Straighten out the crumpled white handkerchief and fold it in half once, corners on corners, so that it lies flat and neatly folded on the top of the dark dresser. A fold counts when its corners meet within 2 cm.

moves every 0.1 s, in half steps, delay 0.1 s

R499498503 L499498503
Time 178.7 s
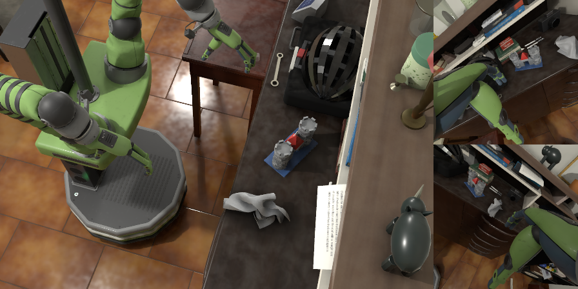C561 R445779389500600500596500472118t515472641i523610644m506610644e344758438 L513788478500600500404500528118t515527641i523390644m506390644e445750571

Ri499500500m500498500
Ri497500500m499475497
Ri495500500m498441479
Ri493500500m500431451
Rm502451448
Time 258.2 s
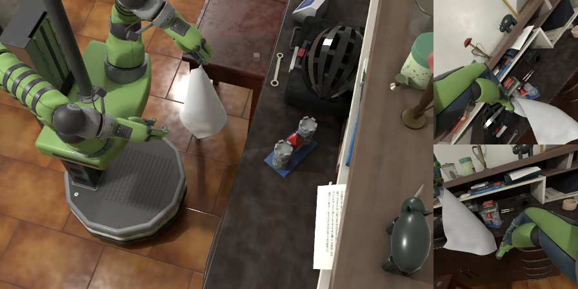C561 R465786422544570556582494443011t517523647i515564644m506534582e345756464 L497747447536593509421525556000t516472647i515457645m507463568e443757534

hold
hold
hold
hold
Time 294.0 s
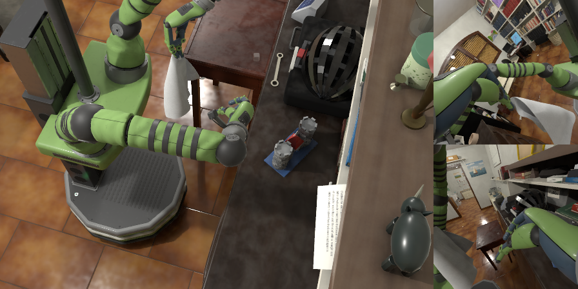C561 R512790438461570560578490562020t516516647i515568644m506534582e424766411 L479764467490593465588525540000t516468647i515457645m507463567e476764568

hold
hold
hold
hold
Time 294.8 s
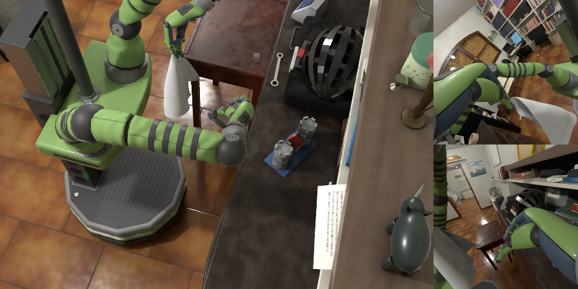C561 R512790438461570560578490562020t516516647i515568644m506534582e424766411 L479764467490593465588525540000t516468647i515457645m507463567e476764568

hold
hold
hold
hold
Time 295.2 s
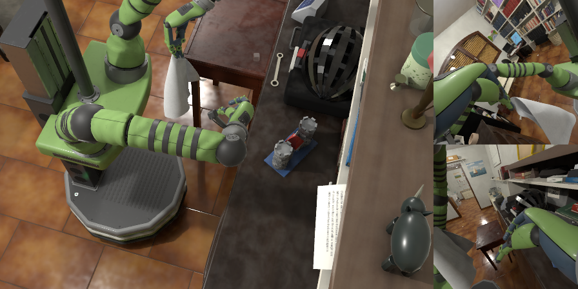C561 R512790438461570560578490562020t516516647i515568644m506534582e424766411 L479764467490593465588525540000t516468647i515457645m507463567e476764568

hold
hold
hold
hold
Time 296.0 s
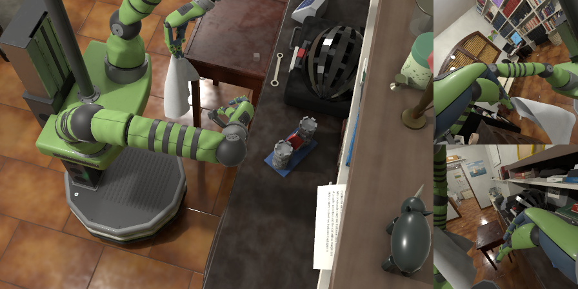C561 R512790438461570560578490562020t516516647i515568644m506534582e424766411 L479764467490593465588525540000t516468647i515457645m507463567e476764568

hold
hold
hold
hold
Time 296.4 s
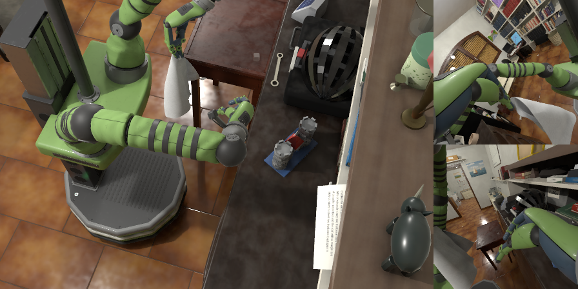C561 R512790438461570560578490562020t516516647i515568644m506534582e424766411 L479764467490593465588525540000t516468647i515457645m507463567e476764568

R493500512501496497500
R489504527504490495500
R484508547509480492500
R479512565512472489500
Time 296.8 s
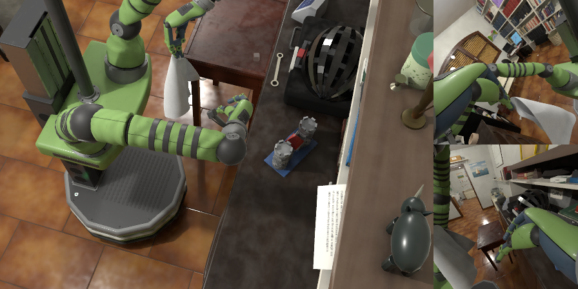C561 R511791441460570560576488564020t516516647i515568644m506534582e424766412 L479764467490593465588525540000t516468647i515457645m507463567e476764568

R476516576514468488500
R474518580514466486500
R473518581514466486500
R471520579514464486500
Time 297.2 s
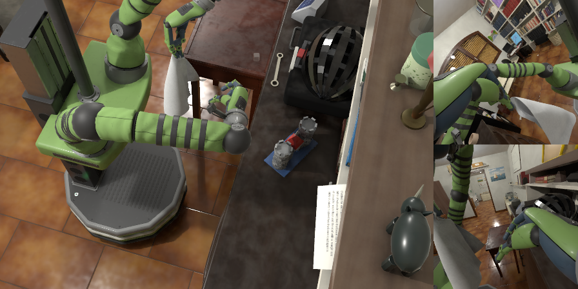C561 R507794453455568557561477576020t516516647i515568644m506534582e425766412 L479764467490593465588525540000t516468647i515457645m507463567e476764568

R469520576514468488500
R468522570512472489500
R462522559507482493500
R460524548
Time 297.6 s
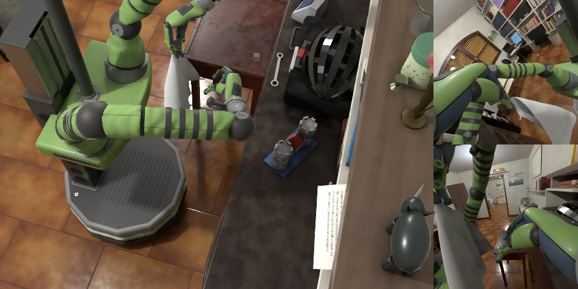C561 R502798466449568553544467584020t516516647i515568644m506534582e427767414 L479764467490593465588525540000t516468647i515457645m507463567e476764568

R459524540
R459526532
R466522525
R475516520
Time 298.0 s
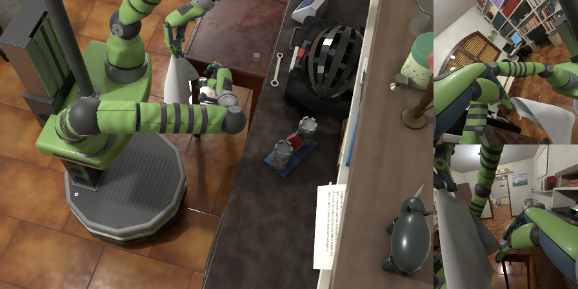C561 R495802472449568553542466584020t516516647i515568644m506534582e423764415 L479764467490593465588525540000t516468647i515457645m507463567e476764568

R486508512
hold
hold
hold
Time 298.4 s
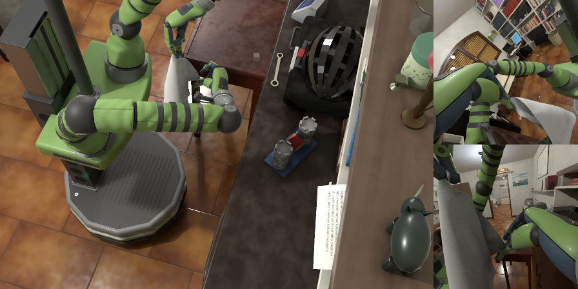C561 R493804474449568553542466584020t516516647i515568644m506534582e421763415 L479764467490593465588525540000t516468647i515457645m507463567e476764568

hold
hold
hold
hold
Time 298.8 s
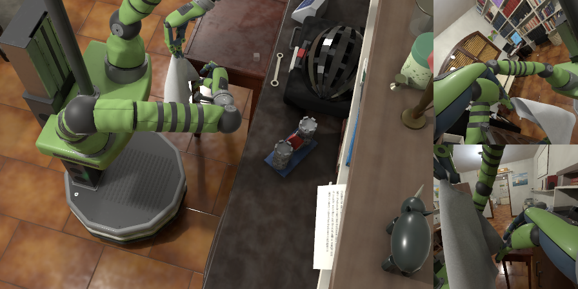C561 R493804474449568553542466584020t516516647i515568644m506534582e421763415 L479764467490593465588525540000t516468647i515457645m507463567e476764568

hold
hold
hold
hold
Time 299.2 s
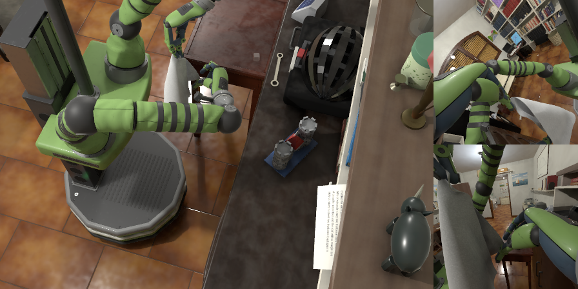C561 R493804474449568553542466584020t516516647i515568644m506534582e421763415 L479764467490593465588525540000t516468647i515457645m507463567e476764568

hold
hold
hold
hold
hold
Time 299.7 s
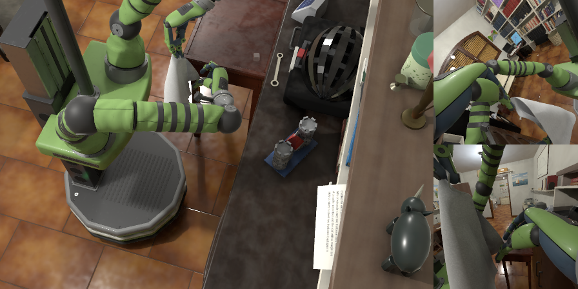C561 R493804474449568553542466584020t516516647i515568644m506534582e421763415 L479764467490593465588525540000t516468647i515457645m507463567e476764568

hold
hold
hold
hold
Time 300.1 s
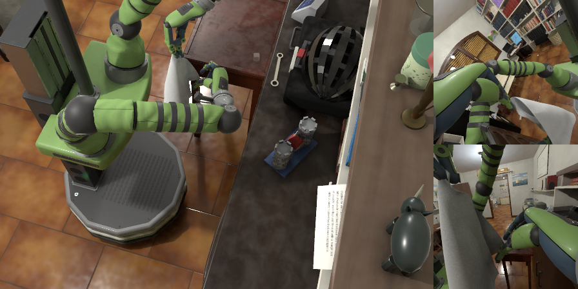C561 R493804474449568553542466584020t516516647i515568644m506534582e421763415 L479764467490593465588525540000t516468647i515457645m507463567e476764568

hold
hold
hold
hold
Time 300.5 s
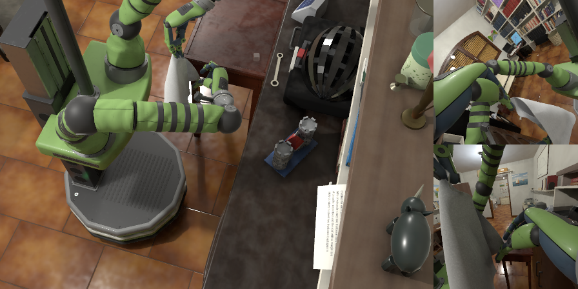C561 R493804474449568553542466584020t516516647i515568644m506534582e421763415 L479764467490593465588525540000t516468647i515457645m507463567e476764568

hold
hold
hold
hold
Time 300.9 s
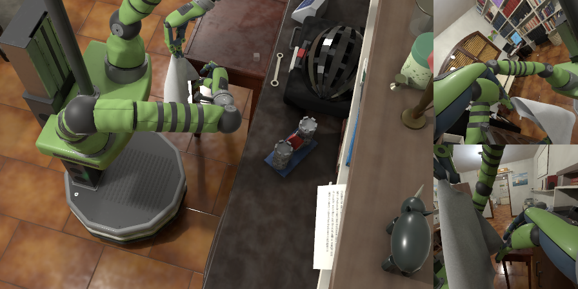C561 R493804474449568553542466584020t516516647i515568644m506534582e421763415 L479764467490593465588525540000t516468647i515457645m507463567e476764568

hold
hold
hold
hold
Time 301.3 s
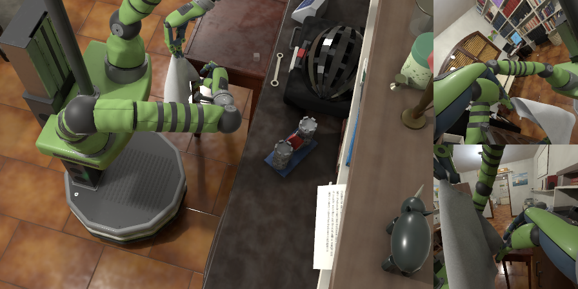C561 R493804474449568553542466584020t516516647i515568644m506534582e421763415 L479764467490593465588525540000t516468647i515457645m507463567e476764568

hold
hold
hold
hold
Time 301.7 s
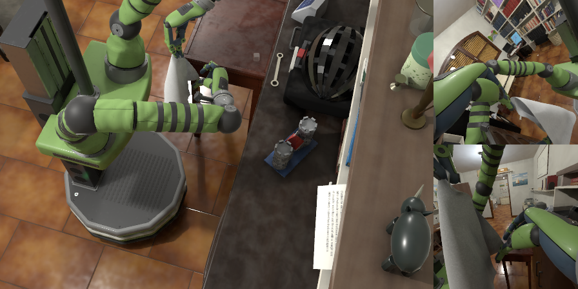C561 R493804474449568553542466584020t516516647i515568644m506534582e421763415 L479764467490593465588525540000t516468647i515457645m507463567e476764568

hold
hold
hold
hold
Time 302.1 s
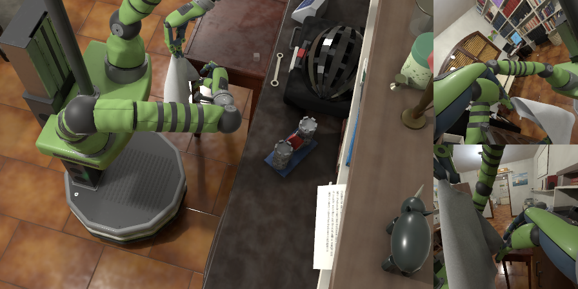C561 R493804474449568553542466584020t516516647i515568644m506534582e421763415 L479764467490593465588525540000t516468647i515457645m507463567e476764568

hold
hold
hold
hold
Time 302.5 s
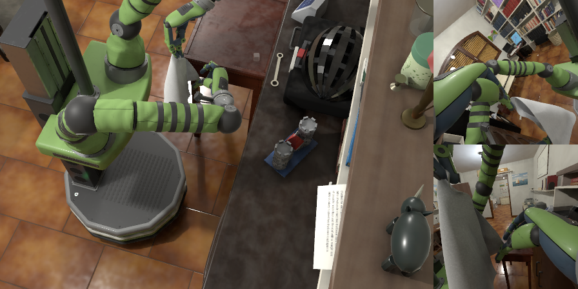C561 R493804474449568553542466584020t516516647i515568644m506534582e421763415 L479764467490593465588525540000t516468647i515457645m507463567e476764568

hold
hold
hold
hold
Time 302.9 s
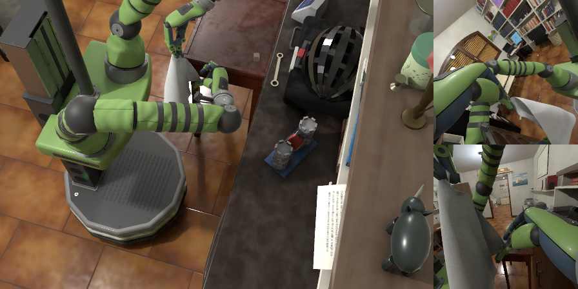C561 R493804474449568553542466584020t516516647i515568644m506534582e421763415 L479764467490593465588525540000t516468647i515457645m507463567e476764568

hold
hold
hold
hold
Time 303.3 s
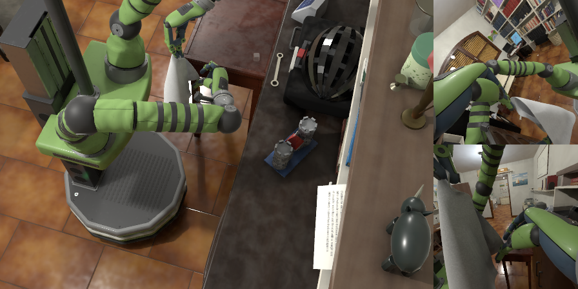C561 R493804474449568553542466584020t516516647i515568644m506534582e421763415 L479764467490593465588525540000t516468647i515457645m507463567e476764568

hold
hold
hold
hold
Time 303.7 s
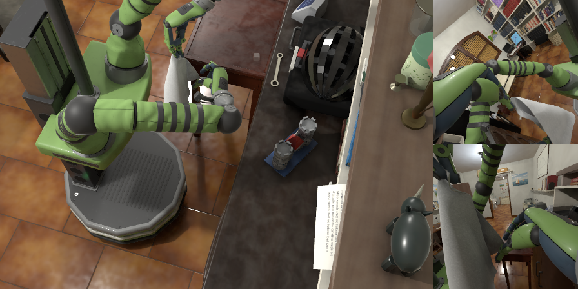C561 R493804474449568553542466584020t516516647i515568644m506534582e421763415 L479764467490593465588525540000t516468647i515457645m507463567e476764568

hold
hold
hold
hold
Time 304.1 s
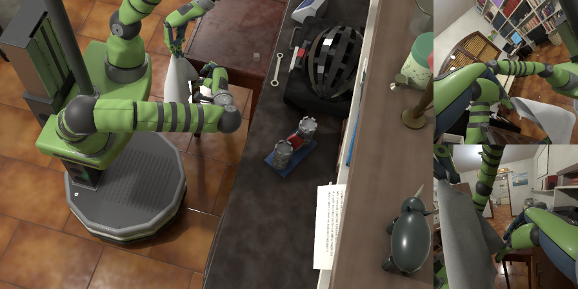C561 R493804474449568553542466584020t516516647i515568644m506534582e421763415 L479764467490593465588525540000t516468647i515457645m507463567e476764568

hold
hold
hold
hold
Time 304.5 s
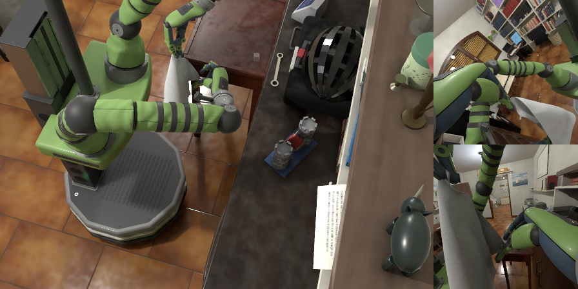C561 R493804474449568553542466584020t516516647i515568644m506534582e421763415 L479764467490593465588525540000t516468647i515457645m507463567e476764568

hold
hold
hold
hold
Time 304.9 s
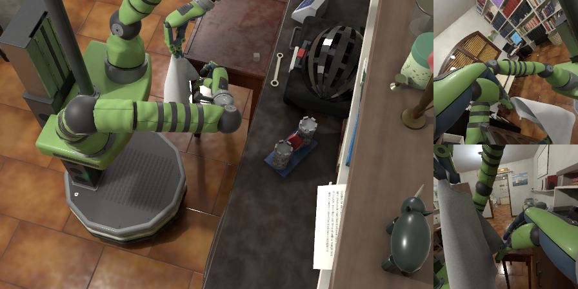C561 R493804474449568553542466584020t516516647i515568644m506534582e421763415 L479764467490593465588525540000t516468647i515457645m507463567e476764568

hold
hold
Rt499501499
Rt499505499i500496500
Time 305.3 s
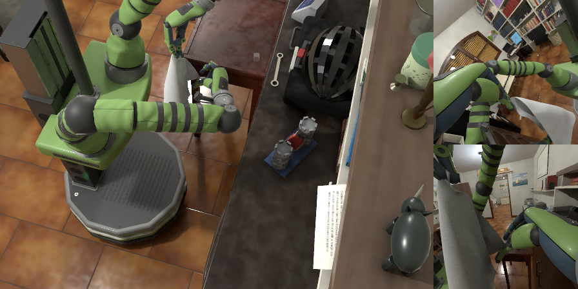C561 R493804474449568553542466584020t516516647i515568644m506534582e421763415 L479764467490593465588525540000t516468647i515457645m507463567e476764568

Rt499505499
Rt499505499i500496500
Rt499505499i500496500
Rt499505499i500496500m500499500
